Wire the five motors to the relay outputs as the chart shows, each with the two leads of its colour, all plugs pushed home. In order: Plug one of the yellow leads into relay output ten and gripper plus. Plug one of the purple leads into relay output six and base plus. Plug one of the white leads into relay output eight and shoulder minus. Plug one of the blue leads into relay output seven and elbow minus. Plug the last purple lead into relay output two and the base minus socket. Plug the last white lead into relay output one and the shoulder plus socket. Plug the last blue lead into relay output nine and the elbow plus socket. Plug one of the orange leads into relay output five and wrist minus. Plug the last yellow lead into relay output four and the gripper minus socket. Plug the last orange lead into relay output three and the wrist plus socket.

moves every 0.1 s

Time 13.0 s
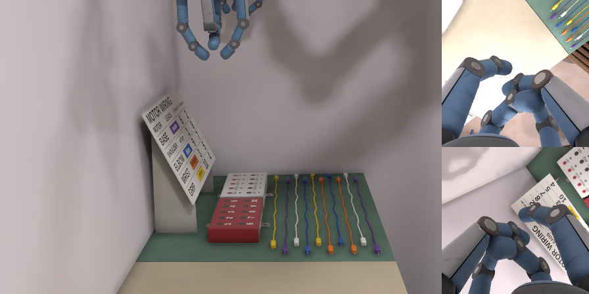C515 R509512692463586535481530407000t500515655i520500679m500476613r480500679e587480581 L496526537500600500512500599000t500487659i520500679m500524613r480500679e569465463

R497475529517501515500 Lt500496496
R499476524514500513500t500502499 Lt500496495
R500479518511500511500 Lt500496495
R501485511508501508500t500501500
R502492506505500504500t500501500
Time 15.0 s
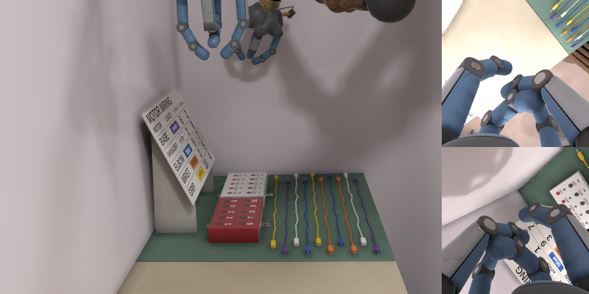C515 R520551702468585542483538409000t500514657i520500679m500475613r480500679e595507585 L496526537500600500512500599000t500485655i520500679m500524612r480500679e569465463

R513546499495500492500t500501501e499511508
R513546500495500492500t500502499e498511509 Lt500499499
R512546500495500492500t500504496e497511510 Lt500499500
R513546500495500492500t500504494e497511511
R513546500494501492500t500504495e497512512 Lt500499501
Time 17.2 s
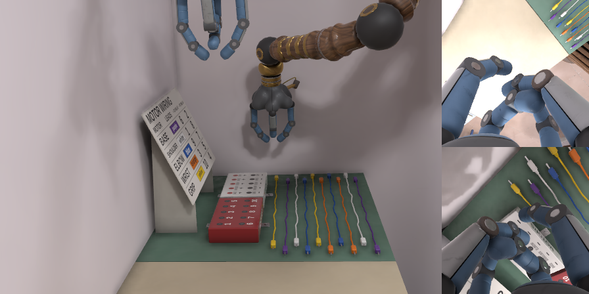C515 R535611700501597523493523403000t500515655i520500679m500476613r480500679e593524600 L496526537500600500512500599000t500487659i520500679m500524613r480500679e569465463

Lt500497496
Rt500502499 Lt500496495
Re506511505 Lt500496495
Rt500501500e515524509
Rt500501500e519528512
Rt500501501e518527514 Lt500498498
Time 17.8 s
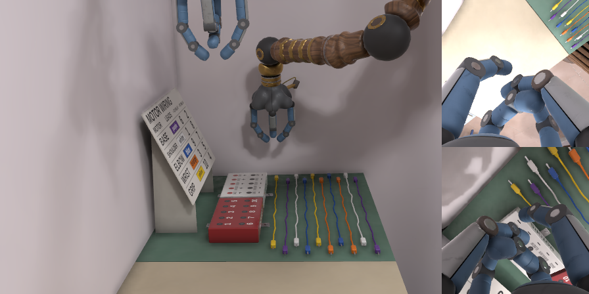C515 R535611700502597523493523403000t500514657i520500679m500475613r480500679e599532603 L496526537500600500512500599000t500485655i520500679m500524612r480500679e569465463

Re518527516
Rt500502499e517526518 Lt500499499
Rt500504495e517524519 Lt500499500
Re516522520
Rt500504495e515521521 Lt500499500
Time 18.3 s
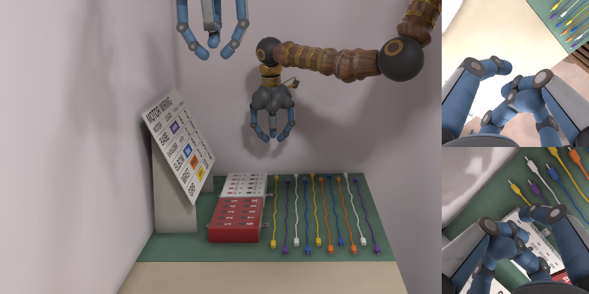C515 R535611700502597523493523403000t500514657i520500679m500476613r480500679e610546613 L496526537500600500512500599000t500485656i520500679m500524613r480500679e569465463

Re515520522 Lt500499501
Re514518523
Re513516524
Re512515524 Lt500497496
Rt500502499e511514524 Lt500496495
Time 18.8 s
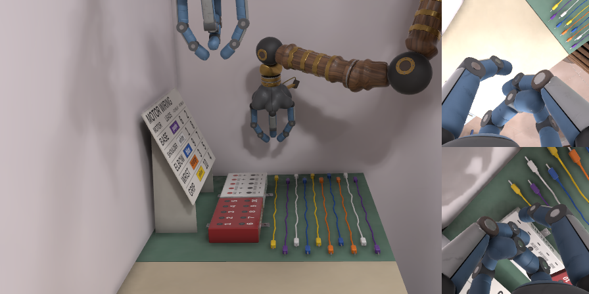C515 R535611700502597523493523403000t500515655i520500679m500476613r480500679e619557625 L496526537500600500512500599000t500487659i520500679m500524613r480500679e569465463

Re510512523 Lt500496495
Rt500501500e508510522
R501499501t500501500e507509522
Re507508521 Lt500498498
Rt500501501e506506520
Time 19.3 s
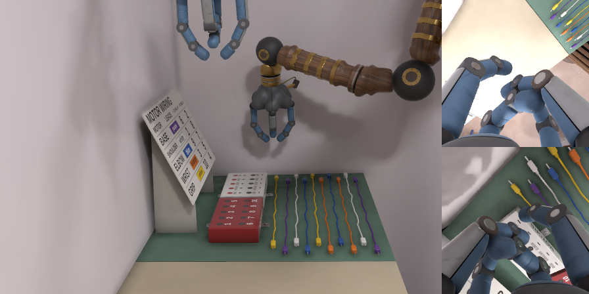C515 R535611700502597523493523403000t500514657i520500679m500475613r480500679e625563638 L496526537500600500512500599000t500485655i520500679m500524612r480500679e569465463

Rt500502499e505505518 Lt500499499
Rt500504496e504505517 Lt500499500
Rt500504495e503504516
Rt500504495e502503514 Lt500499501
Re502502512
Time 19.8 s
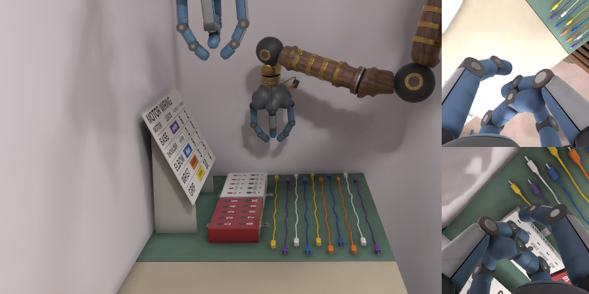C515 R535611700502597523493523403000t500514657i520500679m500476613r480500679e629566648 L496526537500600500512500599000t500485656i520500679m500524612r480500679e569465463

Lt500499501
Lt500498499
Lt500496496
Rt500502499 Lt500496495
Lt500496495
Rt500501500 Lt500497496
hold
Rt500501501
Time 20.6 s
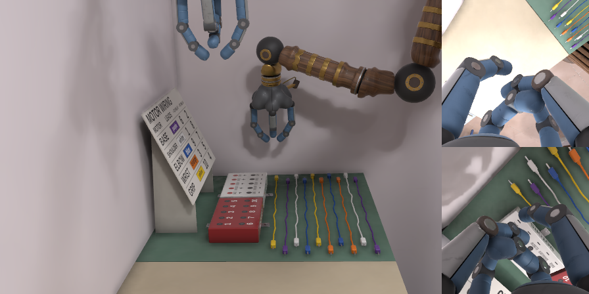C515 R535611700501597523493523403000t500514657i520500679m500475613r480500679e630567650 L496526537500600500512500599000t500485655i520500679m500524612r480500679e569465463

R500499501
R499498502t500502499 Lt500499499
R499497502500500501500t500504495e496499504 Lt500499500
R499496503e498500506
R499496504500500501500t500504495e496499505 Lt500499501
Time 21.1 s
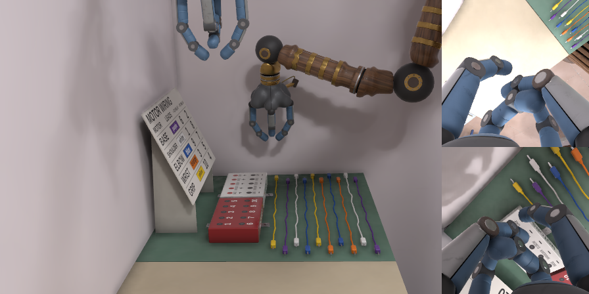C515 R534610701501597523493523403000t500514657i520500679m500476613r480500679e629567651 L496527537500600500512500599000t500485656i520500679m500524613r480500679e569465463

R498496503e495498504
R497496504500500501500e495499505 Lt500499501
R497496504e495499506 Lt500498499
R497495504500500501500e496499507 Lt500497496
R497495505500500502500t500502499e497499507 Lt500496495
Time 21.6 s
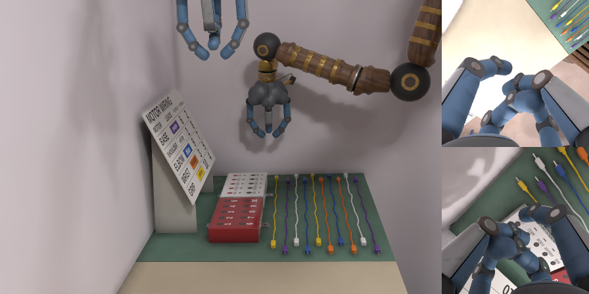C515 R531608702499597523492523403000t500515655i520500679m500476613r480500679e628567655 L496526537500600500512500599000t500487658i520500679m500524612r480500679e569465463

R498495505e497499507 Lt500496495
R498495505500500501500t500501500e496499508
R498495505t500501500e496499509
R499496505500500501500t500501501e497499509 Lt500498498
R499496505e498499509
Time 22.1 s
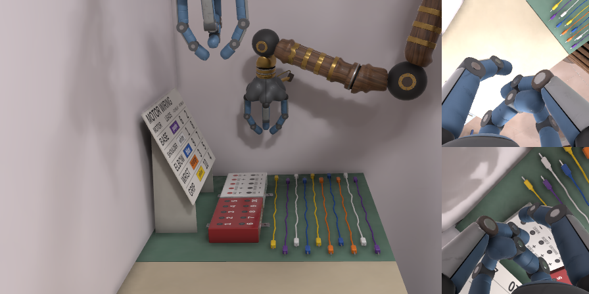C515 R530605705498597523492523403000t500514658i520500679m500475613r480500679e627567659 L496526537500600500512500599000t500485655i520500679m500524612r480500679e569465462

R500497505500500501500t500502499e498500510 Lt500499499
R501497505t500504495e499500510 Lt500499500
R501498505e499499510
R502498505t500504495e499499510 Lt500499501
R503499504500500500500e500500509
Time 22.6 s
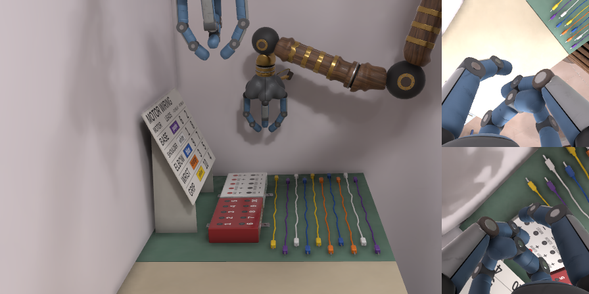C515 R529604707497597524492523403000t500514656i520500679m500476613r480500679e628567665 L496526537500600500512500599000t500485657i520500679m500524612r480500679e569465462

R503500503e500500509 Lt500499501
R503501504e500499509 Lt500498499
R504501504500500499500e500499509 Lt500497496
R505502503t500502499e501499509 Lt500496495
R505502502e502500509 Lt500496495
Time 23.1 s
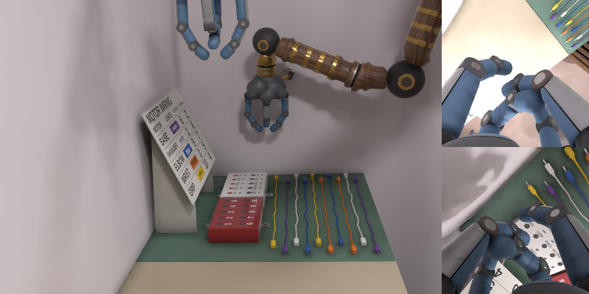C515 R530605708498597524492524403000t500515655i520500679m500476613r480500679e630567670 L496526537500600500512500599000t500486658i520500679m500524612r480500679e569465462

R506502502499500499500t500501500e501500508
R506502502t500501500e501500507
R505503501e501499507 Lt500498498
R505503501500499499500t500501501e501499507
R506502502t500502500e500500506 Lt500499499
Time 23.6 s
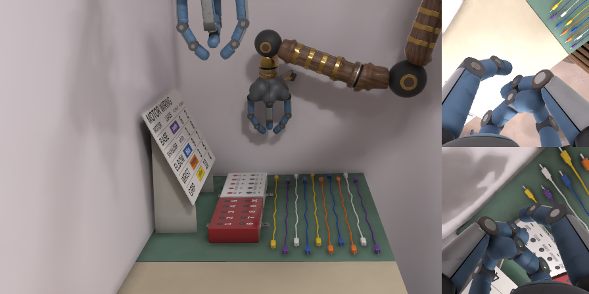C515 R533606709500597524493524403000t500513659i520500679m500476613r480500679e632567673 L496526537500600500512500599000t500485655i520500679m500524612r480500679e569465462

R506502501499500499500t500504496e500500505 Lt500499500
R505503500e500499505
R504502501t500504495e499499505 Lt500499500
R504502501t500503496e499499505 Lt500499501
R504501500499500499500
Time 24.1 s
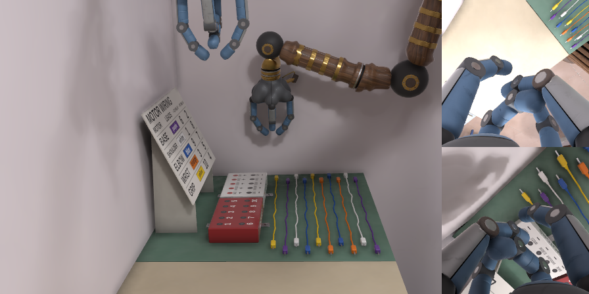C515 R535608709501597523493523403000t500514656i520500679m500476613r480500679e634568675 L496526537500600500512500599000t500486657i520500679m500524613r480500679e569465462

R503501501
R502501501 Lt500497496
Rt500502499 Lt500496495
Lt500496495
Rt500501500
Rt500501500
Lt500498498
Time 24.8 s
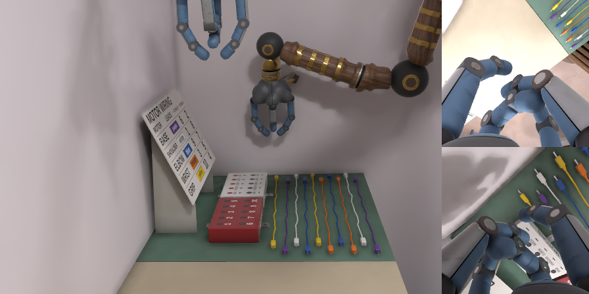C515 R536608709502597522494522403000t500514656i520500679m500475613r480500679e634568675 L496526537500600500512500599000t500485655i520500679m500524612r480500679e569465462

Rt500501501
Rt500502500 Lt500499499
Rt500504496 L502500501t500499500
L502501502501501500500
Rt500504495 L502503502502502500500t500499500
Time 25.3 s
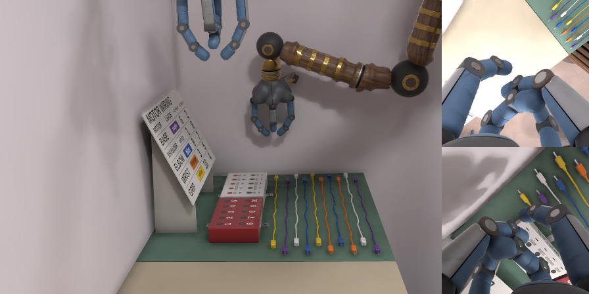C515 R536608709502597522494522403000t500514657i520500679m500476613r480500679e634568675 L496527537500600501513499599000t500485656i520500679m500524612r480500679e569466462

Rt500503496 L503504502502503500500t500499501e500511501
L504505502502503500500e500515502
L503506503502503500500e501516501
L504508504503504500500t500496496e501515501
R502500500t500502499 L504509504503505500500t500496495e502518501
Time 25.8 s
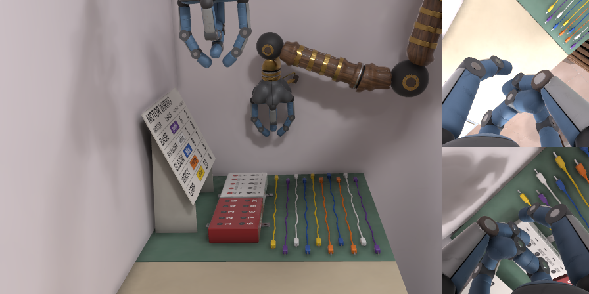C515 R536609709502597522494522403000t500515655i520500679m500476613r480500679e634568675 L497531538501600505519495598000t500487659i520500679m500524612r480500679e571473462

L504510505504506501500t500496495e503520501
Rt500501500 L505511505504506501500e504522501
L506512505505506501500e505523501
Rt500501501 L506512505505506501500e506524501
Rt500501501 L505512505505506501500e506527503
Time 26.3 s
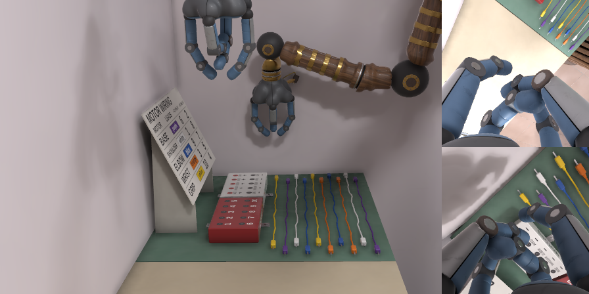C515 R536609709502597522494522403000t500514657i520500679m500475613r480500679e634568675 L499538541500599514530487594000t500485655i520500679m500524612r480500679e574485461

Rt500502500 L505513506506507501500e507529504
Rt500504496 L506514507506507502500t500499500e509530504
Rt500504495 L506514507506507502500e510530504
Rt500504495 L507514508507507502500t500499500e510531506
Rt500503496 L507514508507508503500t500499500e512532507
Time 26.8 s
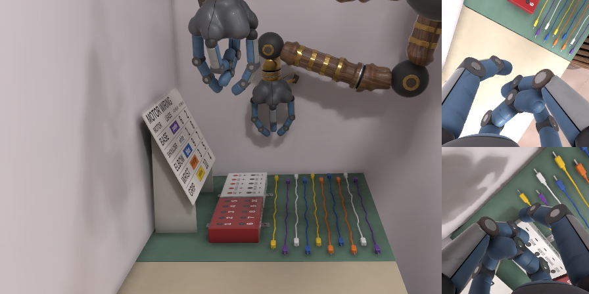C515 R536609709502597522494522403000t500514657i520500679m500476613r480500679e634568675 L501546545500597526543477587000t500485657i520500679m500524612r480500679e580502462

L506513508507508504500t500499501e513532508
L507513508507507504500t500499500e514532509
L507513508507506504500t500497496e514533511
Rt500502499 L506513508507507505500e515533512
L507513508507507505500t500496495e516532513
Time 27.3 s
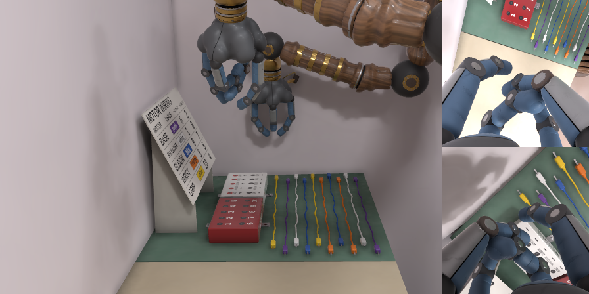C515 R536609709502597522494522403000t500515655i520500679m500476613r480500679e634568675 L504553549497592539558470576000t500486657i520500679m500524612r480500679e590520467

Rt500501500 L507512509507506505500e516531515
Rt500501500 L506511509506506506500e517530516
Rt500501501 L506511508506505506500e517529517
L506510508506505506500e518529518
Rt500502499 L506510508506505507500e518528520
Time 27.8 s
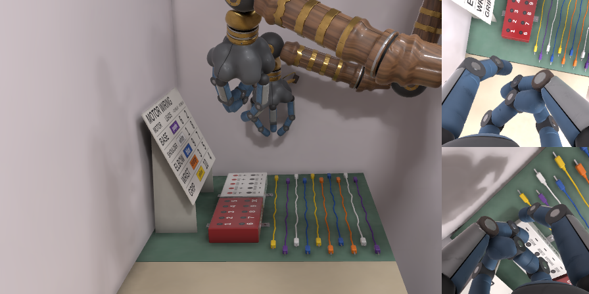C515 R536609709502597522494522403000t500513659i520500679m500476613r480500679e634568675 L506560554492586551569468565000t500485655i520500679m500524612r480500679e600538476

Rt500504496 L506510508506504507500t500499500e518526520
Rt500504495 L506509507506504507500e517524521
Rt500504495 L506508507505504507500t500499500e516523522
L505508507505503507500t500499501e516521522
L505508507504502506500e516519522
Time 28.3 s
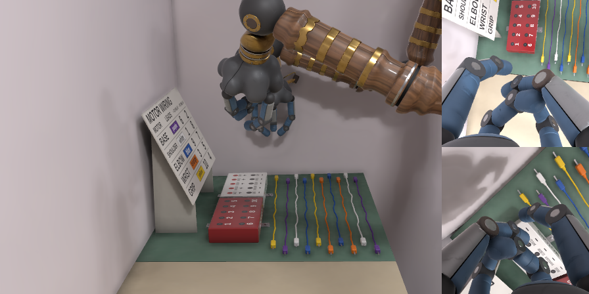C515 R536609709502597522494522403000t500514656i520500679m500476613r480500679e634568675 L508565558485578561578471556000t500486657i520500679m500524612r480500679e611552488

L505507507504502506500e515517523
L505506506504502507500t500496496e515516523
Rt500502499 L505506505503502506500t500496495e514515522
L505506505503501506500t500496495e513513521
Rt500501500 L504506505503501506500t500497496e512512521
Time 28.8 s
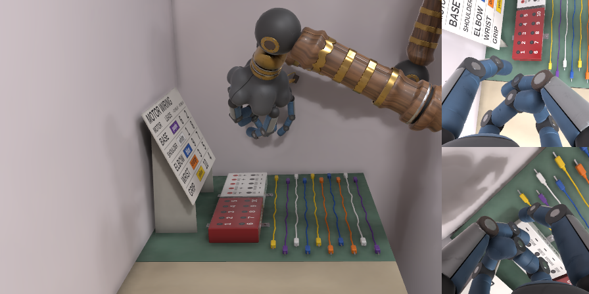C515 R536609709502597522494522403000t500515656i520500679m500476613r480500679e634568675 L510569561478571567583477551000t500486657i520500679m500524612r480500679e620561501

Rt500501500 L504505505503501505500e511511520
L504505504502501505500e510509519
Rt500501501 L504504503501501505500e510507517
Rt500502499 L504503504501500504500e509506516
Rt500504496 L504503503502500504500t500499500e508506515
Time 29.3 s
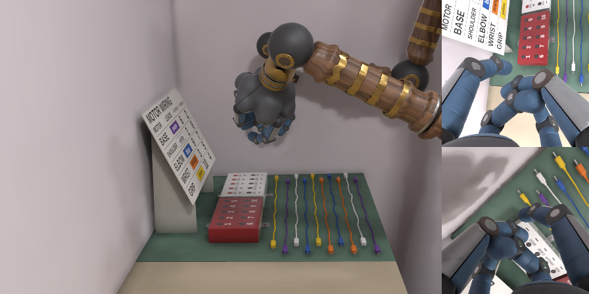C515 R536608709502597522494522403000t500512660i520500679m500476613r480500679e634567675 L511571563473566570586484549000t500485655i520500679m500524612r480500679e627566513

Rt500504495 L504503503502500504500e507505513
Rt500504495 L503503502501500503500t500499501e505504511
L503502502500500502500
L503502502500500502500t500499501
L503501502501500502500t500498499
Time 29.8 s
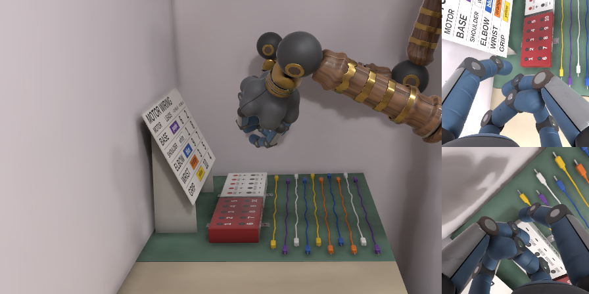C515 R536609709502597522494522403000t500515656i520500679m500476613r480500679e634568675 L512573564469563571587488549000t500487659i520500679m500524613r480500679e630569520

L503501502t500497496
Rt500502499 L502500501500500501500t500496495
Lt500496495
Rt500501500
hold
Rt500501501 Lt500498498
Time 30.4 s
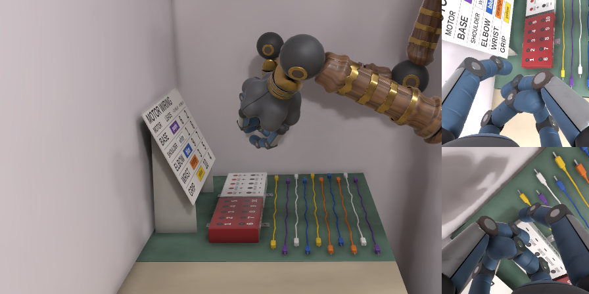C515 R536609709502597522494522403000t500514657i520500679m500475613r480500679e634568675 L512573565468562572587489548000t500485655i520500679m500524612r480500679e631569522

hold
Rt500502499 Lt500499499
Rt500504495
L501500499t500499500
Rt500504495 L501500498
Lt500499501
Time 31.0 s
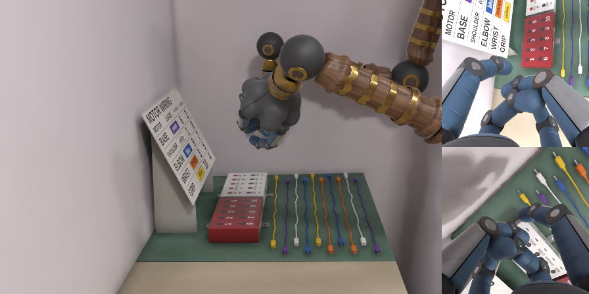C515 R536609709502597522494522403000t500514657i520500679m500476613r480500679e634568675 L512574564468562572587489548000t500485656i520500679m500524612r480500679e631569522

Lt500499501
Lt500498500
Lt500497496
Rt500502499 Lt500496495
L502500500499501501500t500496495
Rt500501500 L502501501498502502500
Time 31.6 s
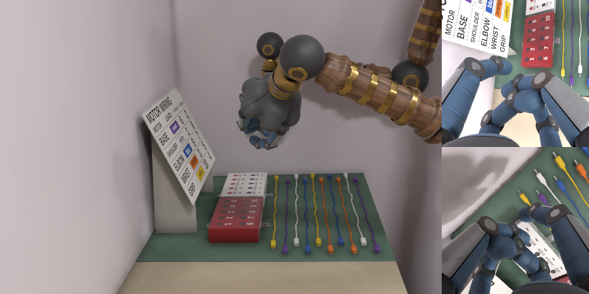C515 R536609709502597522494522403000t500515656i520500679m500476613r480500679e634568675 L513574564468562572587489548000t500485656i520500679m500524612r480500679e631569522

Rt500501500 L501503502498503502500e497499500
Rt500501501 L501505503497504502500t500498498
L501506503495505504500
Rt500502499 L501507503493506505500t500499499e495500501
Rt500504495 L502508504493508505500e494500502
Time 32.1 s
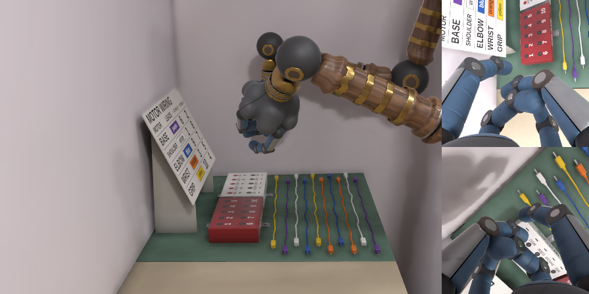C515 R536609709502597522494522403000t500512659i520500679m500476613r480500679e634568675 L512577565470565570591497542000t500485655i520500679m500524612r480500679e630569523

L502510505492509505500t500499500e494499500
Rt500504495 L502510505491510506500e493499500
L502511506491511507500t500499501e493499501
L502512506490512507500t500499501e493499501
L502512506489514507500t500498500e492498502
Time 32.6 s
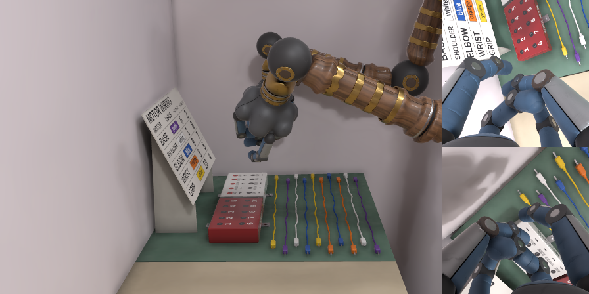C515 R536609709502597522494522403000t500515656i520500679m500476613r480500679e634568675 L513583568475573564597513523000t500486658i520500679m500524613r480500679e627569524

L502512506489515508500t500497496e491498503
Rt500502499 L503513507489516508500t500496495e492499503
L504513507488516507500t500496495e492499504
Rt500501500 L503513506488517507500e491499505
Rt500501500 L503513507489519508500e491499505
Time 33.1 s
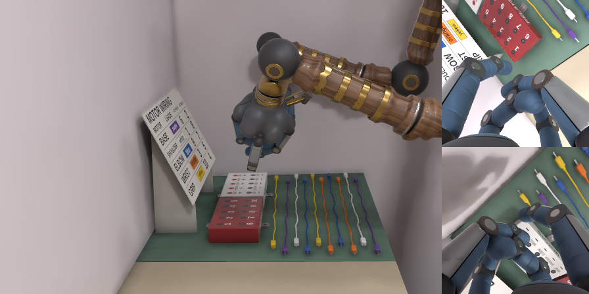C515 R536609709502597522494522403000t500515656i520500679m500476613r480500679e634568675 L514592571483584552594529484000t500485656i520500679m500524612r480500679e624569527

Rt500501501 L504512507489519507500t500498498e492499505
L504511506488519507500e491498506
Rt500502499 L505511506488520506500t500499499e491498507
Rt500504495 L505511507489521505500e491498507
L505510507489521505500t500499500e492499507
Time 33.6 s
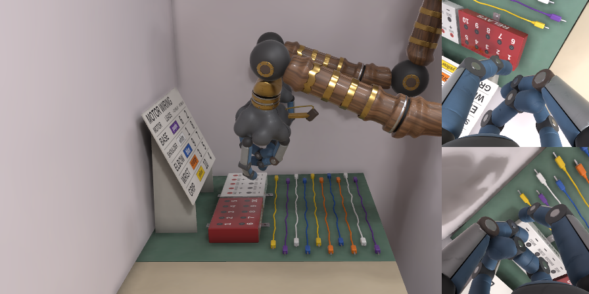C515 R536609709502597522494522403000t500513659i520500679m500476613r480500679e634568675 L516599575490592538576531443000t500485655i520500679m500524612r480500679e620568531

Rt500504495 L505509506489520505500e493499508
R501499500 L505508506490520505500t500499501e493499508
L505507506490520504500t500499501e493498508
L505507506491519503500t500498500e493498508
L505506505492518502500t500497496e494498508
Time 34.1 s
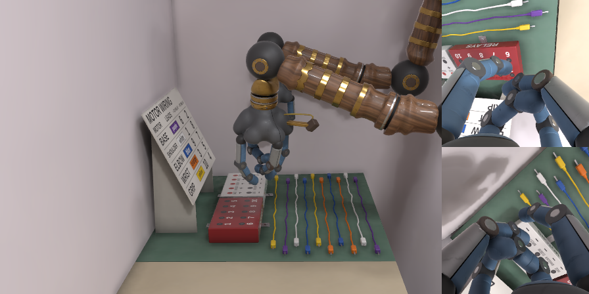C515 R536609709502597522494522403000t500515655i520500679m500476613r480500679e634568675 L518604578495597523545522414000t500487659i520500679m500524612r480500679e618568536

Rt500502499 L506505505492518502500t500496495e494499508
L506504505492517502500t500496495e495499508
Rt500501500 L505503505493516501500e495499507
Rt500501500 L505503504494515501500e495498507
L505502504494513501500t500498498e496499506
